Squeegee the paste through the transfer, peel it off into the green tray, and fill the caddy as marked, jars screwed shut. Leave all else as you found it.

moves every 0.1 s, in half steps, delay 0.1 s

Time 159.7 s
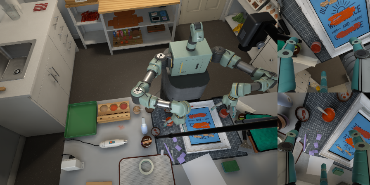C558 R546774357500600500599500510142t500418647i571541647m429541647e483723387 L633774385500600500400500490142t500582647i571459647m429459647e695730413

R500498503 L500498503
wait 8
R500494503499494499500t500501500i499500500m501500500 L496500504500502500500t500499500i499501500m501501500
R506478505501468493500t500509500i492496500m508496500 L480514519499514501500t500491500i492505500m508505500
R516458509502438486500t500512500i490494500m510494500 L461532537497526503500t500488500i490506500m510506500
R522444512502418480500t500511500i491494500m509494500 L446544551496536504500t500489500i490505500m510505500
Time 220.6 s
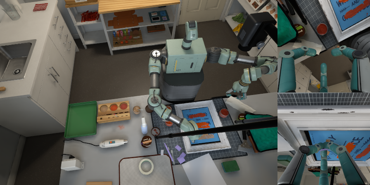C558 R581809343535594503538483591002t500492646i507501646m491506647e509748386 L652765405500600500401500490044t500530633i526485633m474485633e708727442

R493472505
R552470515
R589478524t500511494i485495491m515489490
R612490532
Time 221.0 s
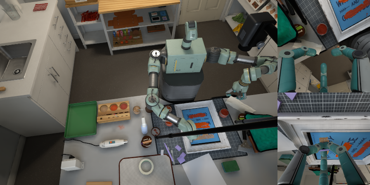C558 R582806344534594504538483591001t500492646i506501646m490506647e505746387 L652765405500600500401500490044t500530633i526485633m474485633e708727442

R618496534
R619498535m516489490
R616500536
R611502533
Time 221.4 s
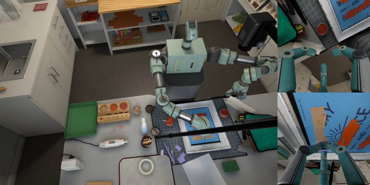C558 R603806350534594504538483591002t500492646i506501646m490506647e522745386 L652765405500600500401500490044t500530633i526485633m474485633e708727442

R598508529i485495491
R569516519
R539522511
R514516505
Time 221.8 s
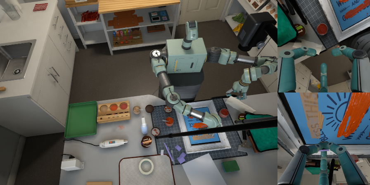C558 R620808354534594504538483591002t500492646i506501646m490506647e539746389 L652765405500600500401500490044t500530633i526485633m474485633e708727442

R497506503
R467506500t500512493i484493489m518487487e473514494
R435506497t500514492i482492488m520486486e437516486
R411506494t500515491i480491486m522485484
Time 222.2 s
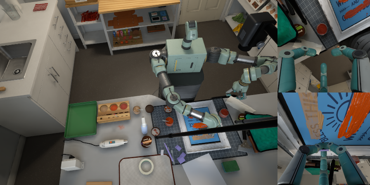C558 R619809354534594503538483591002t500492646i506501646m490506647e540748390 L652765405500600500401500490044t500530633i526485633m474485633e708727442

R399500492m523487485
R396500492
R398500494
R399500492
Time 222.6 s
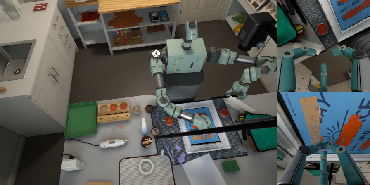C558 R602809352535594503538483591002t500492646i506501646m490506647e523749387 L652765405500600500401500490044t500530633i526485633m474485633e708726442

R401500493
R399500492
R398500494
R398500494
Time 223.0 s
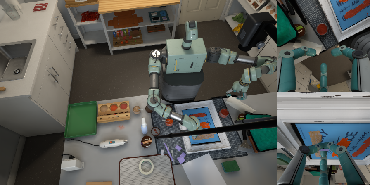C558 R585809350535594503538483591002t500492646i506501646m490506647e507749387 L652765405500600500401500490044t500530633i526485633m474485633e708727442

R406498493
R445486498
R495472506
R552472523t500513493i483493489m520489488
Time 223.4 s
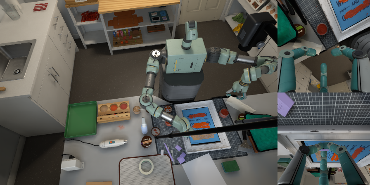C558 R572808349534594503538483591001t500492646i506501646m490506647e495748389 L652765405500600500401500490044t500530633i526485633m474485633e708727442

R591480537t500511494i486494491m516490490
R611492550
R617496553
R619498554
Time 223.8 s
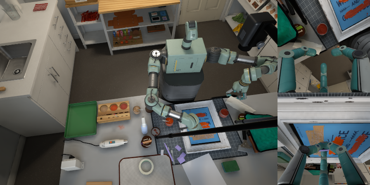C558 R588805355534594503538483591002t500492646i506501646m490506647e504747387 L652765405500600500401500490044t500530633i526485633m474485633e708727443

R617500553
R613502548
R601506543
R572514531
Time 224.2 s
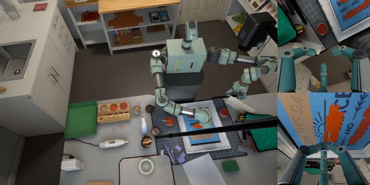C558 R609806364534594504538483591002t500492646i506501646m490506647e521747386 L652765405500600500401500490044t500530633i526485633m474485633e708727442

R542522516
R516518506
R499508501
R469506501t500512493i484493490m519489488
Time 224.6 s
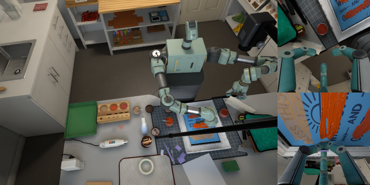C558 R617809367534594503538483591001t500492646i506501646m490506647e530749388 L652765405500600500401500490044t500530633i526485633m474485633e708726442

R440506497t500514492i482492488m521488486
R418504495t500515491i481491486m522487484
R408500492m523487485
R405500492
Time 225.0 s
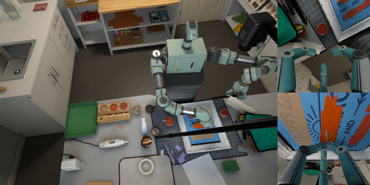C558 R608809366534594503538483591002t500492646i506501646m490506647e522750387 L652766405500600500401500490044t500530633i526485633m474485633e708727442

R405500492
R406500493
R406500493
R406500493
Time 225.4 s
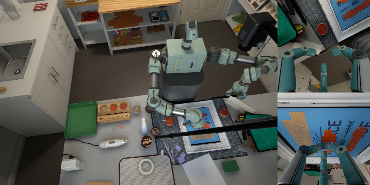C558 R592809364535594503538483591001t500492646i506501646m490506647e507750387 L652765405500600500401500490044t500530633i526485633m474485633e708727442

R406500493
R409500493
R415498493
R449486497
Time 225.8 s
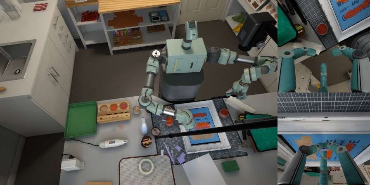C558 R576809363535594503538483591002t500492646i506501646m490506647e493750389 L652765405500600500401500490044t500530633i526485633m474485633e708727442

R492474500
R543472501t500513493i483493489m519488488
R569478498t500510495i486494492m516489490
R558488499
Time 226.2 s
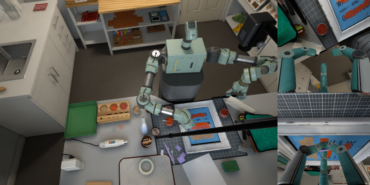C558 R576806362534594504538483591001t500492646i506501646m490506647e491747390 L652765405500600500401500490044t500530633i526485633m474485633e708727442

hold
Rt500511494
hold
hold
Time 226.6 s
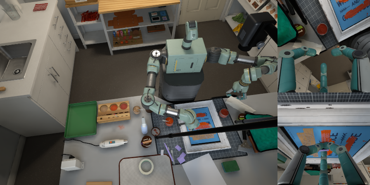C558 R582805362534594504538483591002t500492646i506501646m490506647e497747388 L652765405500600500401500490044t500530633i526485633m474485633e708727442

hold
hold
R501498501
hold
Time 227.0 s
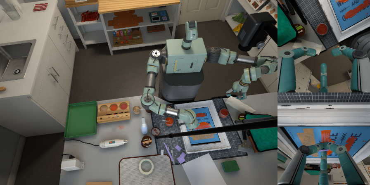C558 R582805362534594503538483591002t500492646i506501646m490506647e497747388 L652765405500600500401500490044t500530633i526485633m474485633e708727442

hold
R499498501
hold
hold
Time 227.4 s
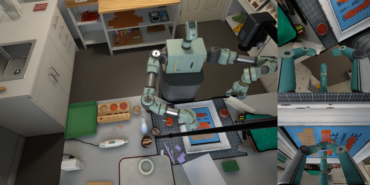C558 R582805362534594503538483591002t500492646i506501646m490506647e498747388 L652765405500600500401500490044t500530633i526485633m474485633e708727442

R538498500
R579500496
R610500495
R612500493
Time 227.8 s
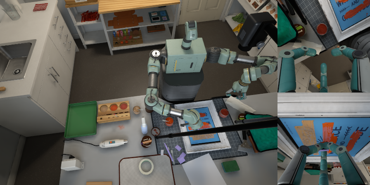C558 R591806361534594504538483591002t500492646i506501646m490506647e504747387 L652765405500600500401500490044t500530633i526485633m474485633e708727442

R600502494
R583506495t500512493i484493489m518488488
R555516499t500514492i482492488m520487486
R531520501t500511494i486494491m516489489
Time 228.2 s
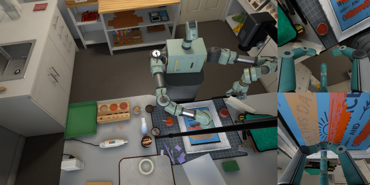C558 R609807360534594504538483591001t500492646i506501646m490506647e523747386 L652765405500600500401500490044t500530633i526485633m474485633e708727442

R511516502
R499508501m516489490
R470508500t500512493i484493490m518488488
R440508497t500514492i482492488m520487486
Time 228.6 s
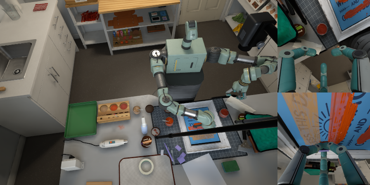C558 R611809360534594503538483591001t500492646i506501646m490506647e527749387 L652765405500600500401500490044t500530633i526485633m474485633e708726442

R416506494t500515492i481491487m522486485
R406502493t500515491
R403500493
R405500495
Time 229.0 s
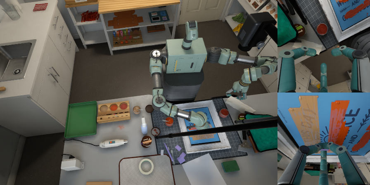C558 R598809358535594503538483591002t500492646i506501646m490506647e516749386 L652765405500600500401500490044t500530633i526485633m474485633e708727442

R408500494
R415498493
R449486497
R490474505
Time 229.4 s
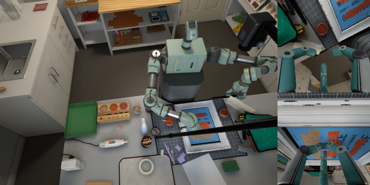C558 R583809357535594503538483591002t500492646i506501646m490506647e502749387 L652765405500600500401500490044t500530633i526485633m474485633e708727442

R539472522t500513493i483493489m519488488
R571478535t500510495i486495492m516489490
R590490547
R597496551
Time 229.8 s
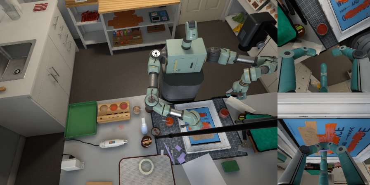C558 R590806360534594504538483591002t500492646i506501646m490506647e504747387 L652765405500600500401500490044t500530633i526485633m474485633e708727442

R599500555t500511494i486494491
R597500553
R589504548
R577508540
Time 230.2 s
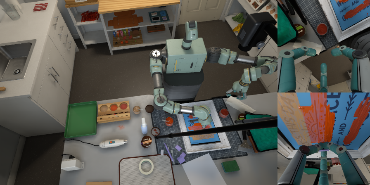C558 R608806369534594504538483591002t500492646i506501646m490506647e519747386 L652765405500600500401500490044t500530633i526485633m474485633e708727442

R554516527
R530520514
R512516505
R499506501
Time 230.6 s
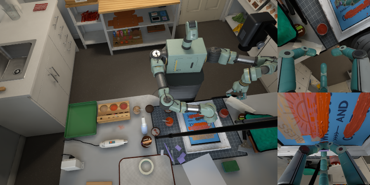C558 R618809374534594504538483591001t500492646i506501646m490506647e529749387 L652765405500600500401500490044t500530633i526485633m474485633e708727442

R469506499t500512493i484493490m518488488e477514498
R439506496t500514492i482492488m520487486
R415506493t500515491i481491486m522486484
R406502493
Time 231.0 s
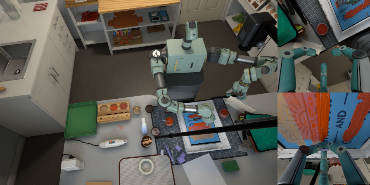C558 R612809373534594503538483591002t500492646i506501646m490506647e525751387 L652766405500600500401500490044t500530633i526485633m474485633e708727442

R403500493m522486485
R406500493
R406498493
R409498493t500513493i483493489m519488488
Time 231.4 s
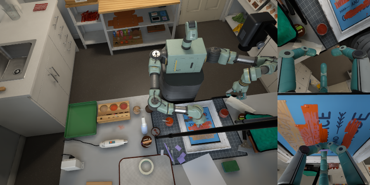C558 R596810371534594503538483591001t500492646i506501645m490506647e509751387 L652765405500600500401500490044t500530633i526485633m474485633e708727442

R409498493t500511494i485494491m517489490
R409498493
R409498493t500513493i483493489m519487487
R416496494t500511494i485494491m518488489
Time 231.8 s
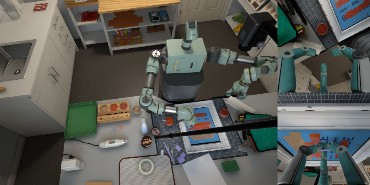C558 R579810370534594503538483591002t500492646i506501646m490506647e494751389 L652765405500600500401500490044t500530633i526485633m474485633e708727442

R453484498t500513493i483493489m519487487
R502472504t500514491i481492487m521486485
R556472516t500513493i483493489m519487487
R592480524t500511494i485494491m517489489
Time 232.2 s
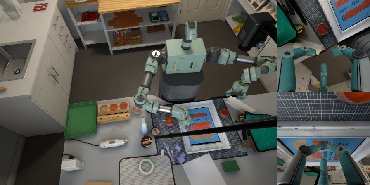C558 R573807369534594503538483591001t500492646i506501646m490506647e486749391 L652765405500600500401500490044t500530633i526485633m474485633e708727442

R613492530t500510495i486494492m516489490
R622496532
R623498534
R622500535
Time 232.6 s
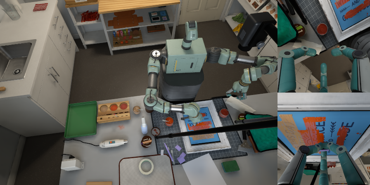C558 R594806374534594504538483591002t500492646i506501646m490506647e502748387 L652765405500600500401500490044t500530633i526485633m474485633e708727442

R613502533
R600508529
R572516519
R543522512
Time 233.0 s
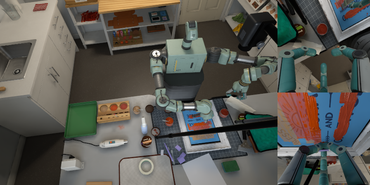C558 R614807380534594504538483591002t500492646i506501646m490506647e522750387 L652765405500600500401500490044t500530633i526485633m474485633e708727442

R514516505
R497506503
R467508500t500512493i484493490m519488488
R439508496t500514492i482492488m520487486
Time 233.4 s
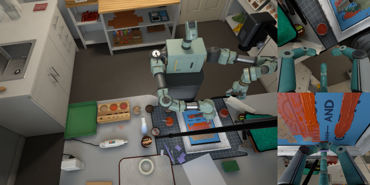C558 R617809380534594503538483591001t500492646i506501646m490506647e527751387 L652765405500600500401500490044t500530633i526485633m474485633e708727442

R416506494t500515491i481491486m522486484
R405500492
R402500495m523487485
R402500492
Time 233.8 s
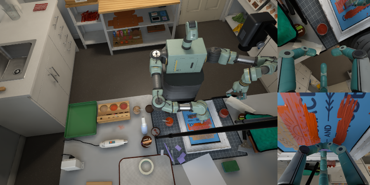C558 R604809379535594503538483591001t500492646i506501646m490506647e515752387 L652765405500600500401500490044t500530633i526485633m474485633e708727442

R405500495
R406500493
R408500494
R409498493
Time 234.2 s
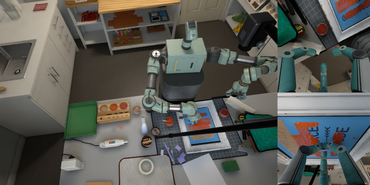C558 R587810377534594503538483591001t500492646i506501646m490506647e499752388 L652765405500600500401500490044t500530633i526485633m474485633e708727442

R409498493t500514492i482493488m520487487
R415498493t500515491i480492486m522486485
R450486498
R493474502
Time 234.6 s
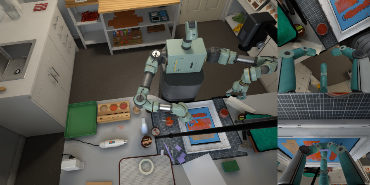C558 R571809376534594503538483591001t500492646i506501646m490506647e485751392 L652765405500600500401500490044t500530633i526485633m474485633e708727442

R514472505t500513493i483493489m519488488
Rt500510495i486495492m516490490
hold
hold
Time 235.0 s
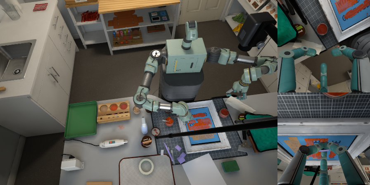C558 R573806376534594503538483591002t500492646i506501646m490506647e484748392 L652766405500600500401500490044t500530633i526485633m474485633e708727442

Rt500511494
hold
hold
R540496512
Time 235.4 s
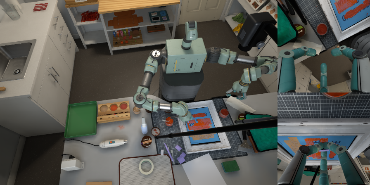C558 R572806376534594503538483591002t500492646i506501646m490506647e484748392 L652765405500600500401500490044t500530633i526485633m474485633e708727442

R582494523
R615494531
R622498532
R623500534
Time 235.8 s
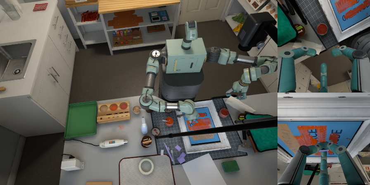C558 R587806379534594504538483591002t500492646i506501646m490506647e495749389 L652765405500600500401500490044t500530633i526485633m474485633e708727442

R621500534
R613502533
R600506529
R573516521
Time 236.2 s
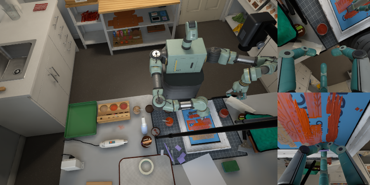C558 R609806385534594504538483591002t500492646i506501646m490506647e516750387 L652765405500600500401500490044t500530633i526485633m474485633e708727442

R542520511
R516516504
R497508503
R467506500t500512494i484493490m519488488
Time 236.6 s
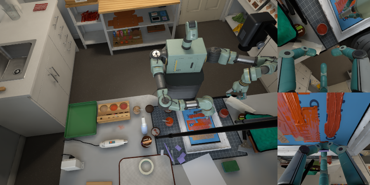C558 R617809387534594503538483591001t500492646i506501646m490506647e526752388 L652765405500600500401500490044t500530633i526485633m474485633e708727442

R439506496t500513492i482492488m520487486
R415504493t500515491i481491486m523486484
R406502493
R403500493m523487485
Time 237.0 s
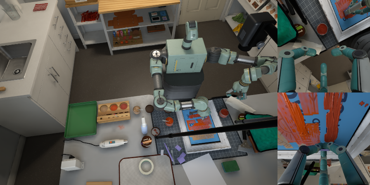C558 R607809386534594503538483591001t500492646i506501646m490506647e518753387 L652766405500600500401500490044t500530633i526485633m474485633e708727442

R403500493
R403500493
R406500493
R406500493
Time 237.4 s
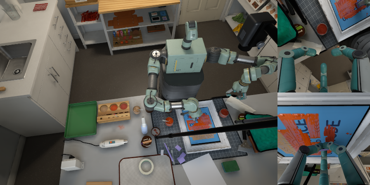C558 R590810384535594503538483591001t500492646i506500646m491507647e502753388 L652765405500600500401500490044t500530633i526485633m474485633e708727442

R406500493
R406500493e416488524
R415498496
R450486498m522486485
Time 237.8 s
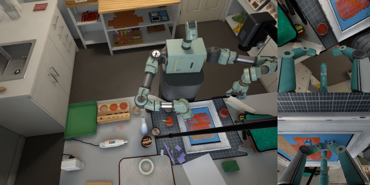C558 R574809383535594503538483591001t500492646i506501646m490507647e486752392 L652765405500600500401500490044t500530633i526485633m474485633e708727442

R500474506
R556470513t500513493i483493489m519488487
R593480523t500511494i485494491m517489489
R613492530i486495492m516489490
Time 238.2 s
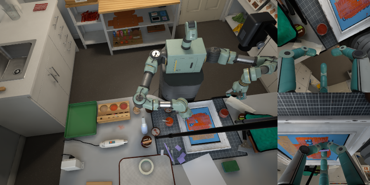C558 R576806383534594504538483591001t500492646i506501646m491507647e484749392 L652765405500600500401500490044t500530633i526485633m474485633e708727442

R621496534
R622498535
R619500535
R613504533
